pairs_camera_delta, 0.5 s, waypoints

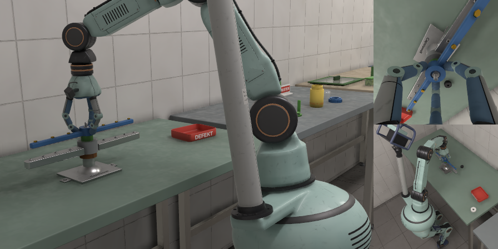R -280 10 1246, 2 97 23, -77 -14 63, 36, tips 0 -27 146, 22 13 146, -23 13 147. Base. Camera 415, -2 -97 -22

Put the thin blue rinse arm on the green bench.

position x=+2 y=-43 z=-3 grip=-16 thumb thumb_x=+0 thumb_y=+10 thumb_z=-3 index index_x=-13 index_y=-7 index_z=-6 middle middle_x=+13 middle_y=-9 middle_z=-6 | base forward=+0 left=+0 turn_left=+0.0
